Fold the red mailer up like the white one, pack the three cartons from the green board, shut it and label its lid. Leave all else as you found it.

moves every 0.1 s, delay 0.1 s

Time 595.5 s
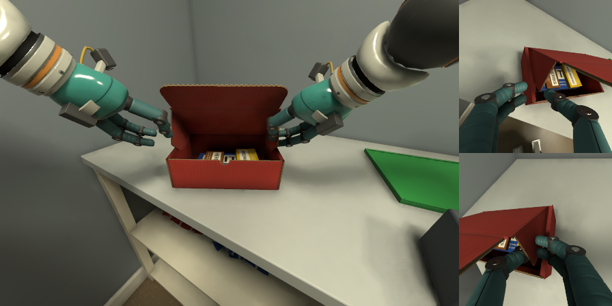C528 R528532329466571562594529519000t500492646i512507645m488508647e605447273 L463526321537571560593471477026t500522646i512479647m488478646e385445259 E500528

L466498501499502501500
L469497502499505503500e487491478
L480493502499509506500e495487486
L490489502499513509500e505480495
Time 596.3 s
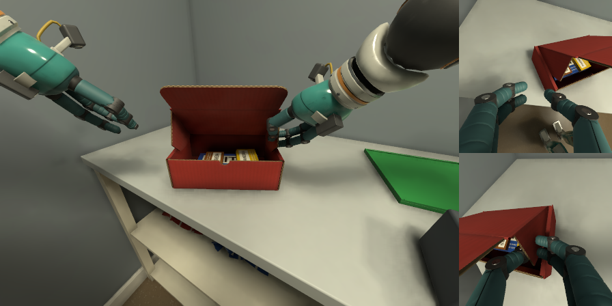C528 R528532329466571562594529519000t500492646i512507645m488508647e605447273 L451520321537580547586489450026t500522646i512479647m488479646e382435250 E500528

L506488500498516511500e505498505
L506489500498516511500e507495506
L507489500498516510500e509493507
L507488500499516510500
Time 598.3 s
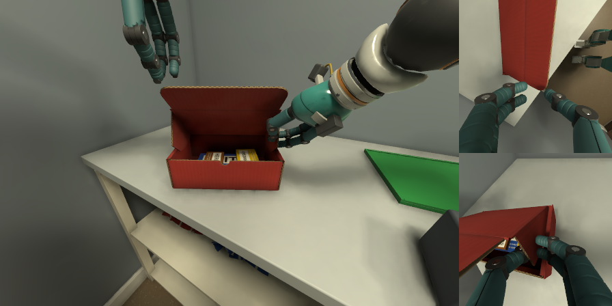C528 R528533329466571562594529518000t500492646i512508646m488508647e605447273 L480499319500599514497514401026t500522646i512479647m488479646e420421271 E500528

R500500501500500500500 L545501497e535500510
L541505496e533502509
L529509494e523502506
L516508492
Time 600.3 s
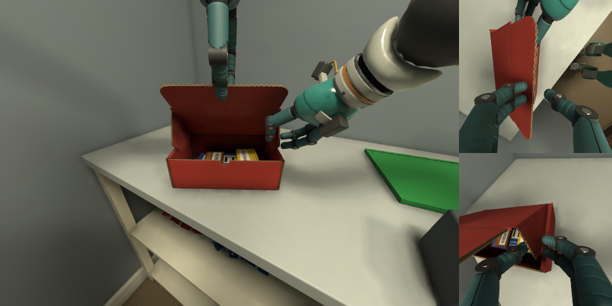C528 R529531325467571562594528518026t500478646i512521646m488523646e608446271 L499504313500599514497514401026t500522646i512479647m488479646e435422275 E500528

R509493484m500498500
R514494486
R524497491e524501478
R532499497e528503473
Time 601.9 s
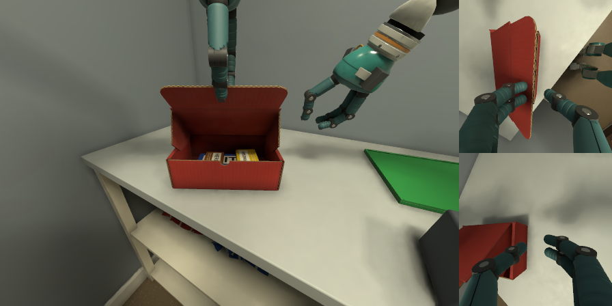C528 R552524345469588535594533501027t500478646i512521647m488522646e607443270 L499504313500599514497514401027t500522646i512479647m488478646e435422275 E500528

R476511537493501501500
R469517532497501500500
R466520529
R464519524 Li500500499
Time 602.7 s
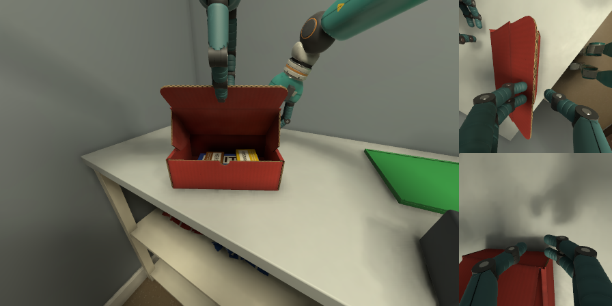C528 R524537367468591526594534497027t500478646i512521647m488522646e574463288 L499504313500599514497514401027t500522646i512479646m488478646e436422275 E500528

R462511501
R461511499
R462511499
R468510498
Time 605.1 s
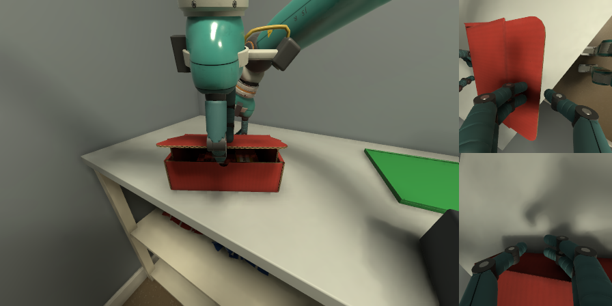C528 R498545363468591527594534497026t500478646i512521647m488520646e557467289 L499526303501596527497527404026t500522646i512479646m488479646e441423276 E500528

Rm500501500 L499521496504500500500
L500521497504500500500
L500520498504500500500
L500518499504500500500
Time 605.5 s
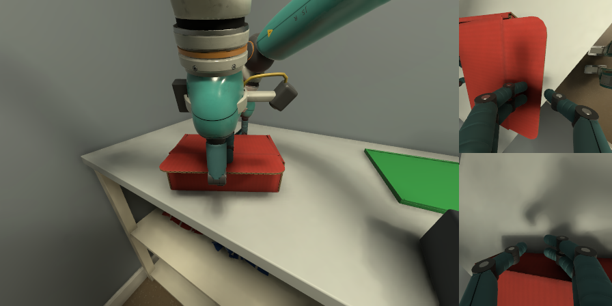C528 R498545363468591527594534497027t500478646i512521647m488521646e557467289 L499535301501594533497533406026t500522646i512479647m488479646e446427278 E500528

Rm500500501 L499515500504500500500i500499500
L499512501505500500500
L499511502506500500500e510506502
L499512502505500500500
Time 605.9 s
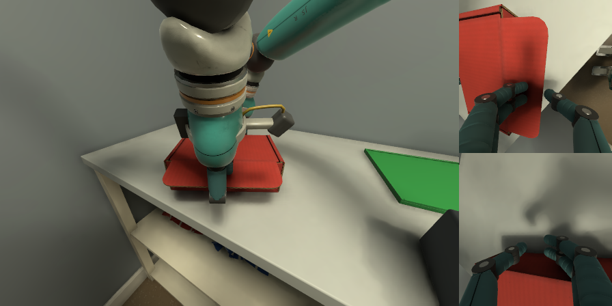C528 R498545363468591527594534497027t500478646i512521647m488521647e557467289 L499540302501591541497541409025t500522646i512480646m488480646e450430280 E500528

L499512504505500500500m500499501
L499513506505500500500i500497501
L499512508506500500500
Rm500500499 L500510507505500500500m500498501
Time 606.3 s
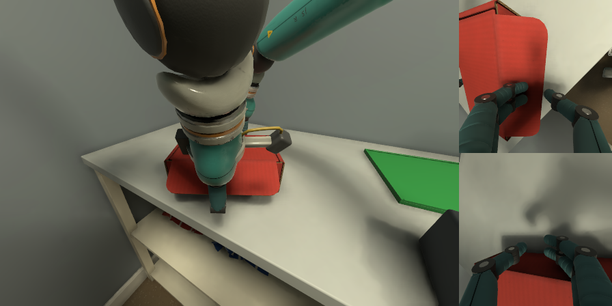C528 R498545363468591527594534497027t500478646i512521647m488521647e556467289 L499544303502588547497547412025t500522646i512480646m488480646e452433281 E500528

L500506505i500496502
hold
Li500496502m500497502
hold
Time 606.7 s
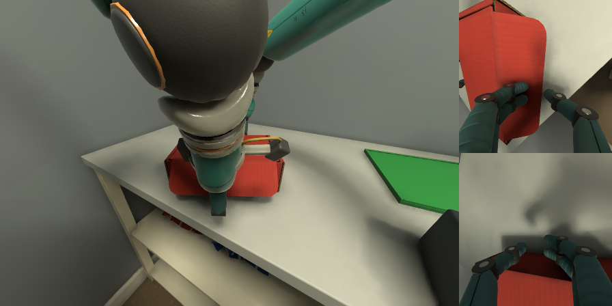C528 R498545363468591527594534497026t500478646i512521647m488521646e556467289 L499545304502586550497550414025t500522646i512480646m488480646e453436282 E500528

L499503503
L499504502i500496502
Rm500501500 L499504498i500496501m500497501
L499502491498499501500i500496501
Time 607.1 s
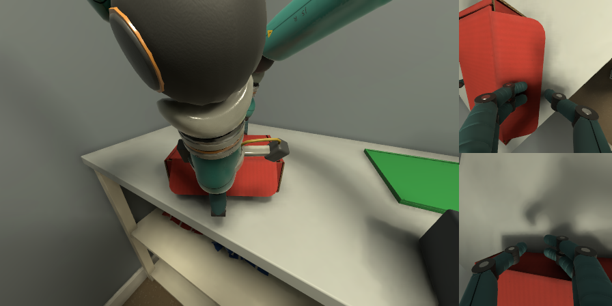C528 R498545363468591527594534498027t500478646i512521647m488521646e556467289 L499546304502586551497551414027t500522646i512478647m488478647e453436282 E500528

L499500486
L499498484498500500500
L499497484498500500500i500501500m500501499
L500497483498500500500i500502500m500502499e504494497
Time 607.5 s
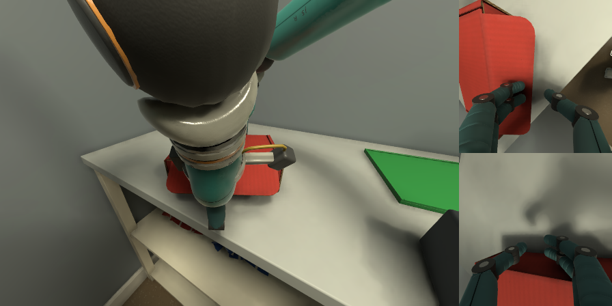C528 R498545363468591527594534497027t500478646i512521647m488522646e556467289 L498545298502587549497549413029t500522646i512475648m488477647e453436282 E500528

Rm500500501 L500497485
L500498492i500503500
Li500503499
Rm500499500
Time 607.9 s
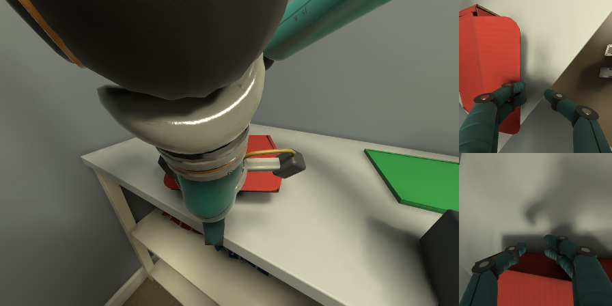C528 R498545363468591527594534497027t500478646i512521647m488522647e557467289 L498544293502588548497548412027t500522646i512478647m488478647e454434281 E500528

hold
hold
Rm500498499
L500504500
L500512501
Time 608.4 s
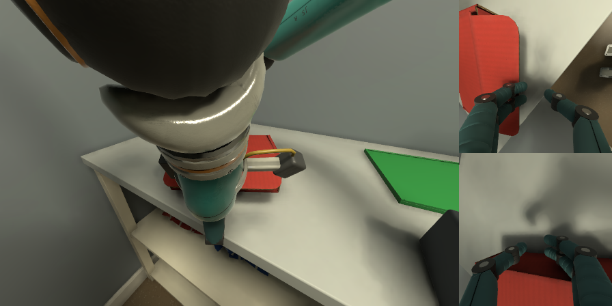C528 R498545363468591527594534497027t500478646i512521647m488521647e557467289 L498544293502588547497548412026t500522646i512479647m488479646e454434281 E500528

L500514503
L500509506i500499500
L500502507
L500497507
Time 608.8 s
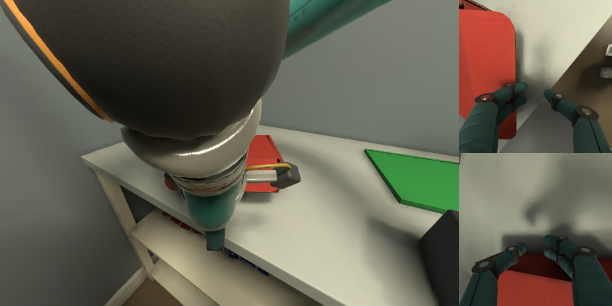C528 R498545363468591527594534497026t500478646i512521647m488521646e557467289 L499549294502588547498547412025t500522646i512481646m488480646e455438282 E500528

L500491506i500497501
R499501499 L500487505i500496501m500496501
L500485503i500495502
L501484504500500500500i500494502m500495502
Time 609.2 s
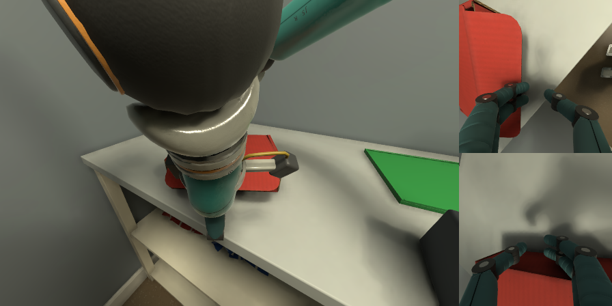C528 R498545363468591527594534498026t500478646i512521647m488521646e556467289 L498545296502588547497547412023t500522646i512482645m488482646e453434281 E500528

L501483505i500493502m500494502
Rm500500501 L501483506i500492502
L501484507m500493502
L501485508i500491503e497486493
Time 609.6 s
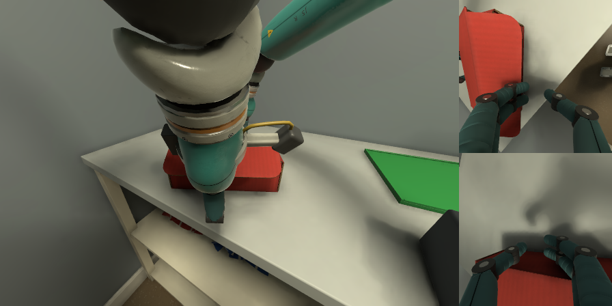C528 R498545363468591527594534498026t500478646i512521647m488521646e557467289 L498539297501588547497547412023t500522646i512482646m488482646e451430279 E500528

L501485510m500492502
L501486511i500490503m500492502
Rm500499499 L501488513i500490502m500492502
L501491515
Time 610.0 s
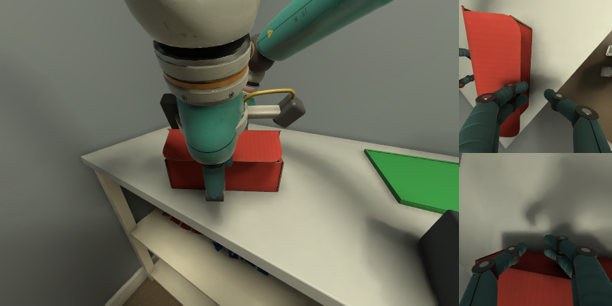C528 R498545363468591527594534498027t500478646i512521647m488521647e556467289 L499533300501588547497547412025t500522646i512480647m488480647e449424276 E500528

L501496516m500493501
L501501516
L501506515m500496500
Rm500501500 L500509514
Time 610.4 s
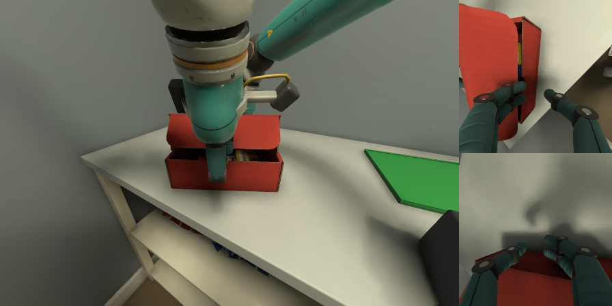C528 R498545363468591527594534498026t500478646i512521647m488520646e556467289 L499531305501588547497547412029t500522646i512477647m488476647e448424277 E500528

L500507510i500496501
L500503505m500499501
Li500497500m500500501
Li500498500m500501500
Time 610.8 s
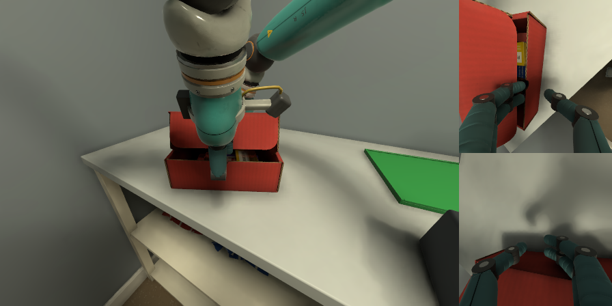C528 R498545363468591527594534498027t500478646i512521647m488521646e556467289 L499534309501588547497547412030t500522646i512476647m488475647e448427278 E500528

Li500499500m500502499
Rt500502500i500498500m500499500
Rt500505500i500495500m500495500 L500503503502500500500i500499501m500502500
Rt500505500i500495500 L500506506505500500500i500499501m500502500
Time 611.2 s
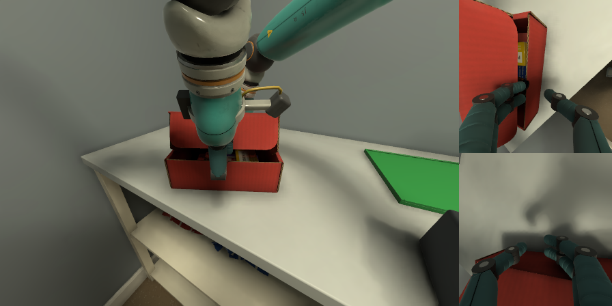C528 R498545363468591527594534498027t500478646i512521647m488522646e556467289 L499534309501588547497547412028t500522646i512477647m488477647e448427278 E500528

Rt500505500i500495500 L500507508507500500500i500499501
Rt500505500i500495500m500495500 L500507509507500500500e508507503
Rt500505500i500495500m500495500 L500506510506500500500
Rt500505500i500495500m500495500 L501504510505500500500
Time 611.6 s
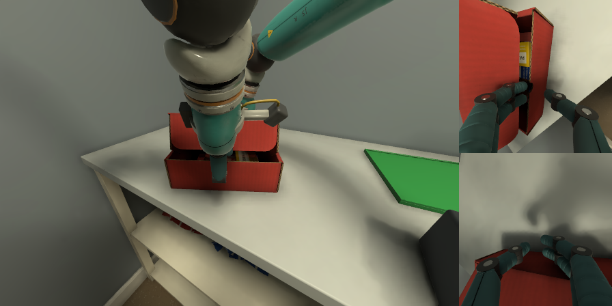C528 R498545363468591527594534498015t500485646i512515647m488518647e556467289 L499537312502583556497556417026t500522646i512479647m488479647e451431280 E500528

Rt500505500i500495500m500494500 L501504510505500500500
Rt500505500i500495500m500494500 L500506509504500500500i500496501
Rt500505500i500495500m500494500 L500508507503500500500m500499500
Rt500505500i500494500m500494500 L500510506501500500500
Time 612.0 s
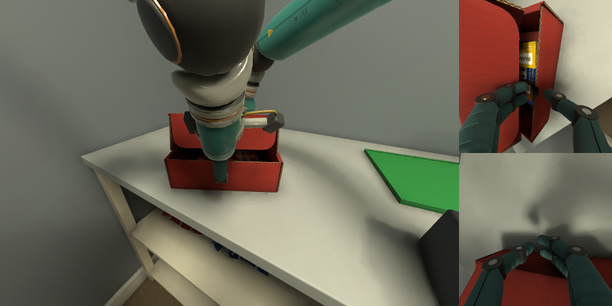C528 R498545363468591527594534498005t500490646i512510647m488514647e557467289 L499538316502579561497561421026t500522646i512479647m488479647e452433281 E500528

Rm500494500 L499511504
Rm500493499 L499512502
Rt500505498i500495498m500494498 L499509500i500497500
Rt500515492i500488494m500488494 L500504500
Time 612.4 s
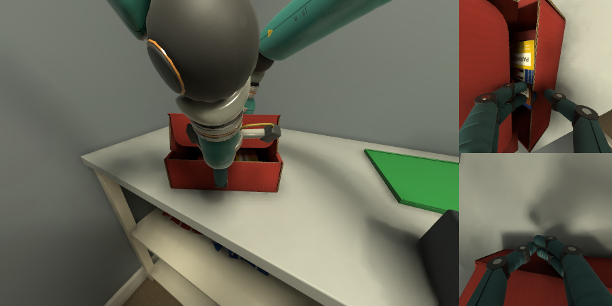C528 R498545363468591527594534497000t500494646i512505647m488507647e556467289 L499543317502578562497562422027t500522646i512479647m488479647e453438283 E500528

Rt500521488i500483491m500484492
Rt500523486i500481490m500482491
Rt500517490i500485493m500487494
Rt500508495i500492496m500494497
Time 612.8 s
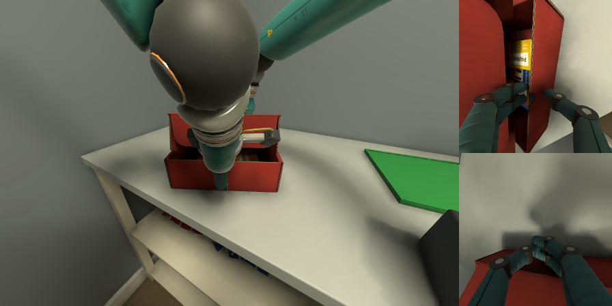C528 R498545363468591527594534497000t500499644i512502646m488503645e556467289 L499543317502579562498562421027t500522646i512478647m488479647e453438283 E500528

Rt500501499i500498499m500499500
Rt500497501i500501500m500503501
Rt500498500m500502501
Rm500501500
R502495501 Li500499501
R505486504
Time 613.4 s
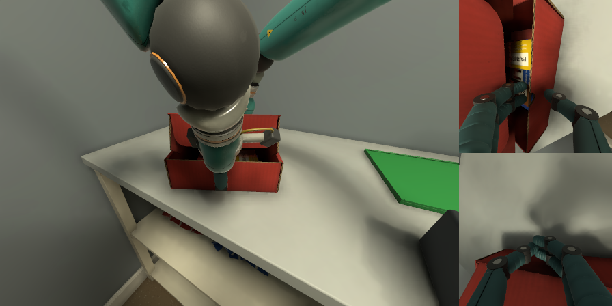C528 R498545363468591527594534497000t500496644i512504646m488505646e557467289 L499543317502579562498562421027t500522646i512478647m488479647e453438283 E500528

R508478506
R509476504499500500500t500501500 Li500499500
R509476496497499500500m500499500
R511477486495498500500
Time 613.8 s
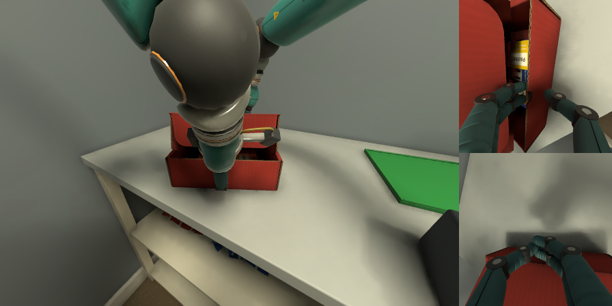C528 R501536364468591526594534497000t500496644i512504646m488505646e560461289 L499543317502579562498562421027t500522646i512478647m488479647e453438283 E500528

R511479479494498501500
R510481475493498501500
R506484474495498500500 Li500499500
R502487473497499500500 Lm500501500
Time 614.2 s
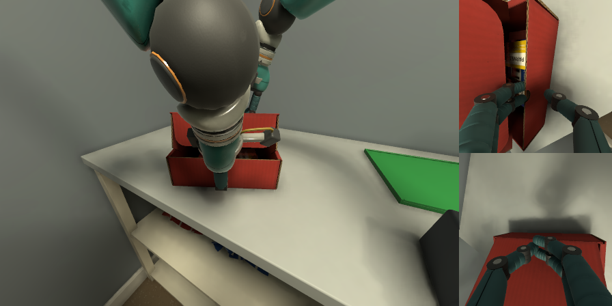C528 R505527355467593517594534497000t500496644i512504646m488505646e570451287 L499543317502579562498562421027t500522646i512478647m488478647e453438283 E500528

R500490472
R500491472e513477492
R499495475e510480492
R499499478e507486494
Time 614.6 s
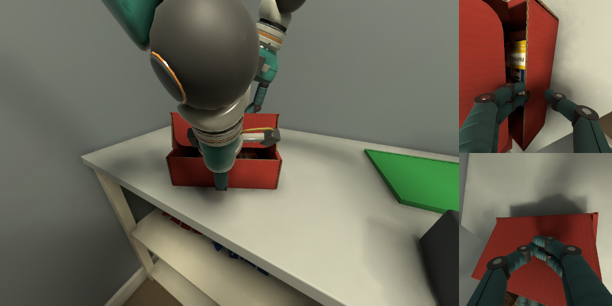C528 R506522343467593516594534497000t500496644i512504646m488505646e576442284 L499543317502579562498562421027t500522646i512479647m488478647e453438283 E500528

R499506482499499500500e505493497 Li500499500
R499509487
R499512490
R500510493
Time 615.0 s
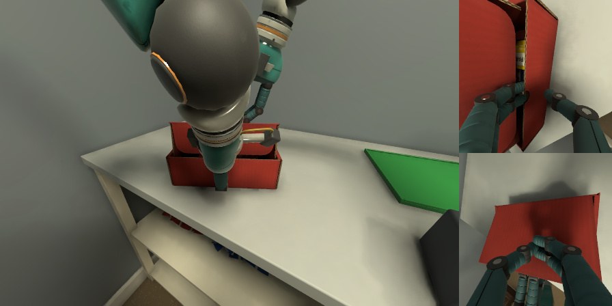C528 R505524336467593515594534497000t500496644i512504646m488504645e577439283 L499543317502579562497562421026t500522646i512480646m488479647e453438283 E500528

R500509494 Li500498500
hold
Li500497500
Li500496501
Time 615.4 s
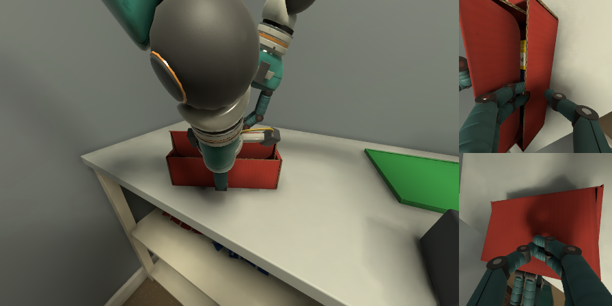C528 R505526335466593516594534497000t500496644i512504646m488503645e578440283 L499543317502579562497562421025t500522646i512481646m488480647e453438283 E500528

Lm500498500
Rt500500499 L500497500i500495501
L500493500
Rm500502501 L500489498i500495501
L500488496m500498500
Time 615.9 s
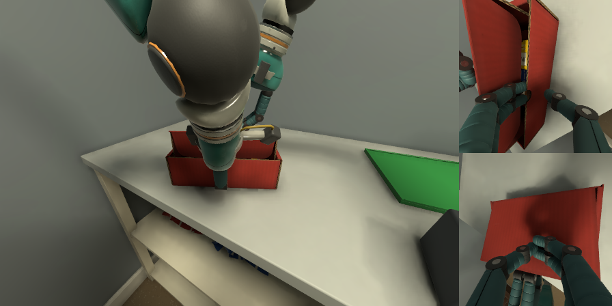C528 R505526335467593515594534497000t500495644i512504646m488503645e578440283 L499541317502579562498562421025t500522646i512480646m488480647e453436282 E500528

Ri500499500 L500490492i500494501
L500492488m500497500
L496492484499500500500e499489495
L489491482497500500500i500498500m500499500e492485494
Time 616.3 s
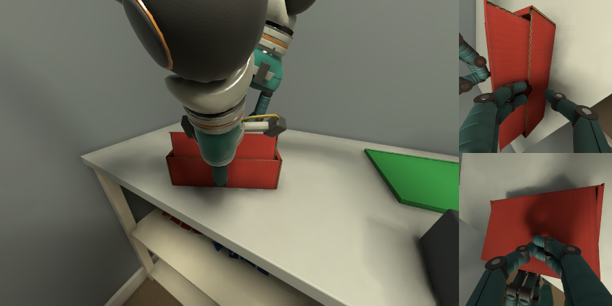C528 R505527334467593515594534497000t500495644i512503646m488503645e577440283 L499537311502579561497561421028t500522646i512476647m488478646e452432280 E500528

L478488485495500500500i500502499m500501500e479481492
L465486490492500500500i500503499
L458483494490500500500
L456485493490499500500i500502500e449481484
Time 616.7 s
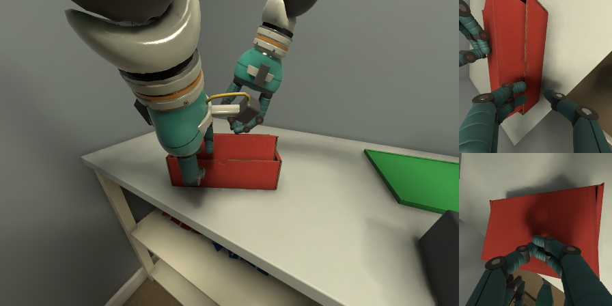C528 R505527334467593515594534497000t500495644i512503646m488504645e577440283 L485532307502585553497553415027t500522646i512478646m488479646e438423276 E500528

L467488495492499500500e456491488
L484494498e476498494
hold
Rm500500501
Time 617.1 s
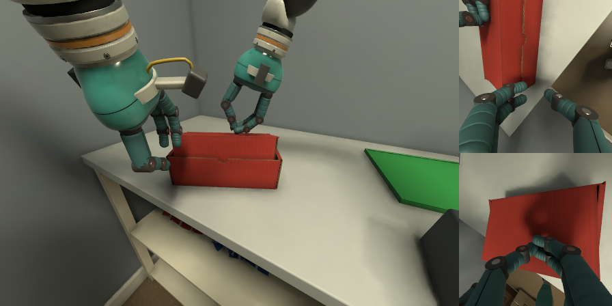C528 R505527334467593515594534497000t500495644i512503646m488504646e578440283 L476528305502588547498547412027t500522646i512479646m488479646e426421273 E500528

hold
Rm500499500
Rt500501500
R500504499 L500500500
R500509496
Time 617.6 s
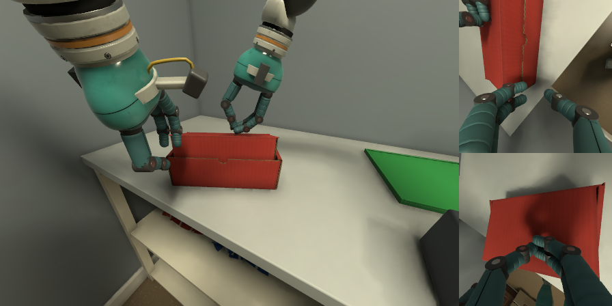C528 R505528334467593515594534497000t500495644i512503646m488504646e577440283 L476528305502588547498547412026t500522646i512479646m488479646e426421272 E500528

R500512494
R499512494
R499511494
R500510494i500499499
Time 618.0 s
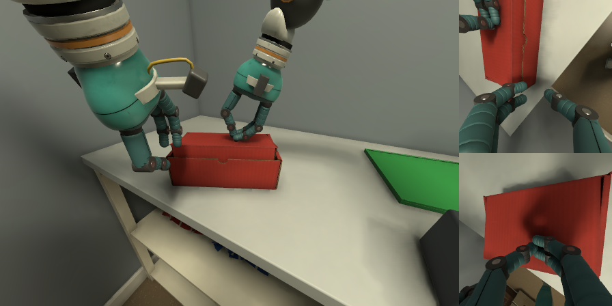C528 R505532332467593515594534497000t500495644i512503646m488504646e577441283 L476528305502588547498547412026t500522646i512479646m488479646e426421272 E500528

R500509496
R500509497m500501500
R500508497i500499500
R500507498
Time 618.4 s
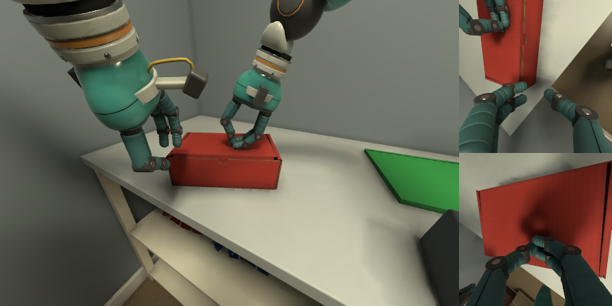C528 R505536330467593515594534497000t500495644i512503646m488503645e577442284 L476528305502588547498547412026t500522646i512479646m488479646e426421272 E500528

R500506498
R500506498
R500504499
hold
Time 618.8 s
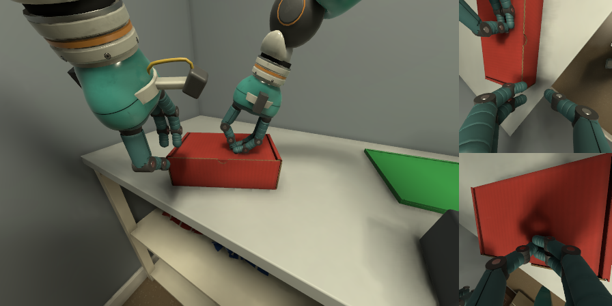C528 R505538330467593515594534497000t500495644i512503646m488503645e576443284 L476528305502588547498547412026t500522646i512479646m488479646e426421272 E500528

Rt500502500
hold
R500499500
R500492500
R501484501t500501499
R509478505501500502500
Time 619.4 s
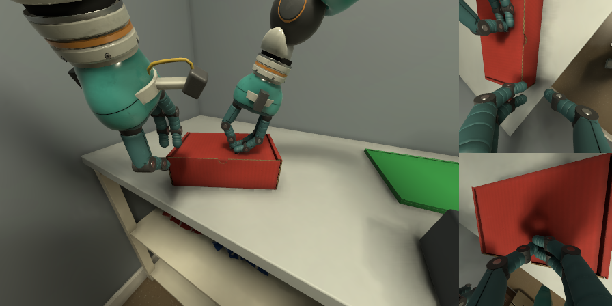C528 R505535330467593515594534497000t500496645i512503646m488505646e577441283 L476528305502588547498547412026t500522646i512479646m488479646e426421272 E500528

R519477508501500503500
R529478510501501503500
R534479512502501504500
R536479513502500504500
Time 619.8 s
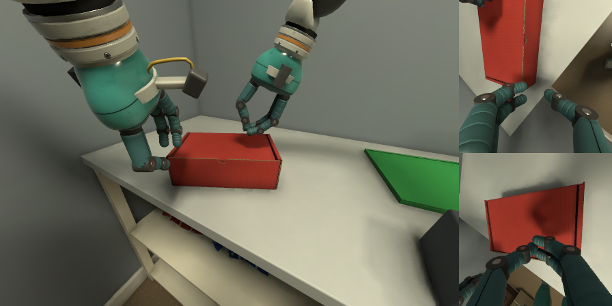C528 R516525334462591517592539497000t500495644i512503646m488505646e589440279 L476528305502588547498547412026t500522646i512479646m488479646e426421272 E500528

R534480512501500504500e529500486
R521488507
R507496503
hold
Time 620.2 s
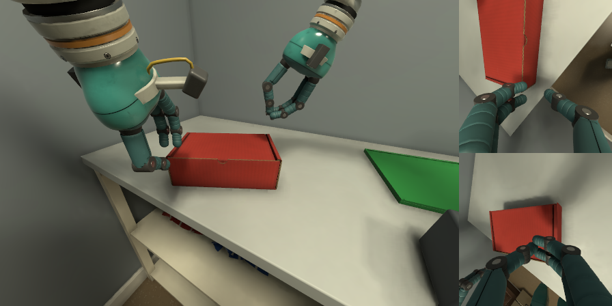C528 R526519337459589518591542498000t500495644i512503646m488505646e597440275 L476528305502588547498547412026t500522646i512479646m488479646e426421272 E500528

hold
hold
hold
R499499499504496495500t500499500i500501500m500501500 L496498505499493499500t500508499i500492500m500492500
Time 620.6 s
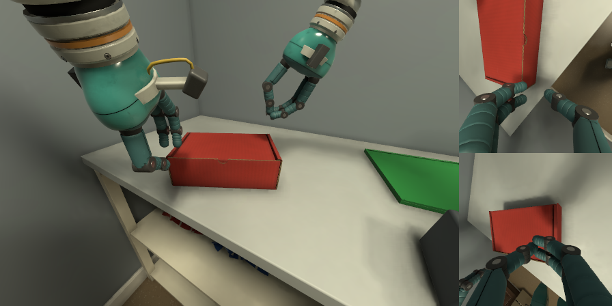C528 R526519337459589518591542498000t500495644i512503646m488505646e597440275 L476528305502588547498547412026t500522646i512479646m488479646e426421272 E500528

R498499498507491489500t500489501i500510501m500509501 L491497511498486497500t500509499i500491500m500491500
R497499497508489487500t500479501i500520500m500518501 L489496513497483496500t500508500
R498500497508489487500t500478501i500522500m500520501 L490497512497483497500t500504500
R499499497508489486500 L491496513498482497500
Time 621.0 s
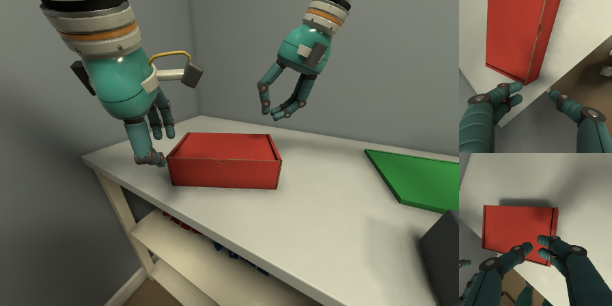C528 R525519336472593524596525515022t500479645i512518647m488518647e592434276 L472527310495590543521543412043t500531645i512470647m488470646e424421272 E500528

R498499497507489486500 L491496513498482496500
R498499497508489487500 L490496513497483496500
R497499497508488487500 L489496513497483497500e499500500
R498499497508488487500t500501500 L490496513498483497500
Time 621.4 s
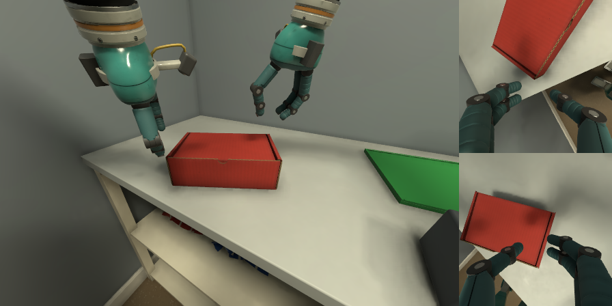C528 R525518335486594531594503534038t500472645i512527647m488526647e585428276 L468525315489592537545538419044t500532645i512470646m488470646e423421272 E500528

R499499497507489487500e481486498 L490496513498483497500
R498499497508489487500 L490495513498482496500
R497499497508489487500 L490496513497482496500
R498502496507489487500 L489499513497483496500
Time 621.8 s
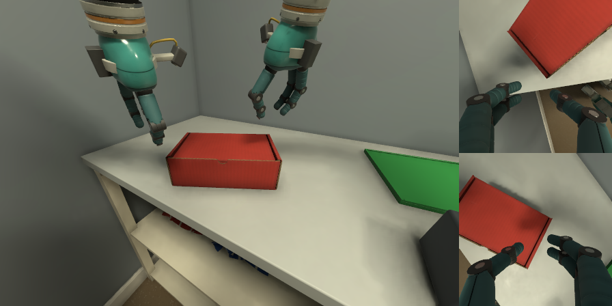C528 R525518335497592540587483546037t500473645i512527647m488526647e579424275 L464523320486594531565533431044t500532645i512470646m488470646e422422272 E500528

R499500497508489487500 L490496514498483497500
R499499496508489487500 L490496513498483497500
R498499496508489487500 L490496512497483497500
R499500497508489487500e489500502 L490496513497483496500
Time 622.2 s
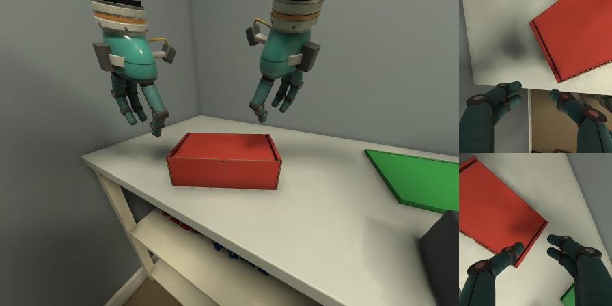C528 R524518333508585552570458557037t500473645i512527647m488526647e569420274 L459522326484596522584526451044t500532645i512470646m488470646e420426273 E500528

R498500497508489487500 L490496513498483496500e500504503
R499501497507489487500e489501502 L489497513498482497500
R499498497508489487500 L490494514498482497500
R499500496508489487500 L490497513497483497500
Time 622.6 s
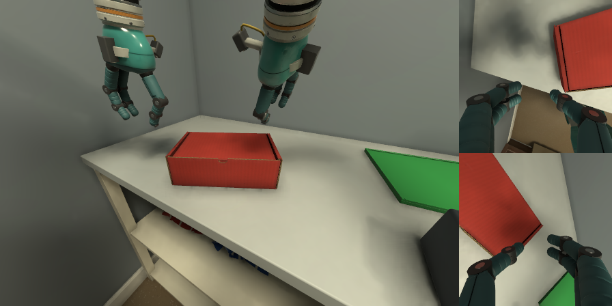C528 R524517332514576564550439562037t500473645i512527647m488526647e564419275 L454520332484598514595519475044t500532645i512470646m488470646e420428275 E500528

R499501496508489487500e489503502 L489497513498483496500
R499500497508489487500e495508505 L489497513498483496500
R499500497508489487500 L490496513498483497500
R500502497507489487500 L490498512497483497500
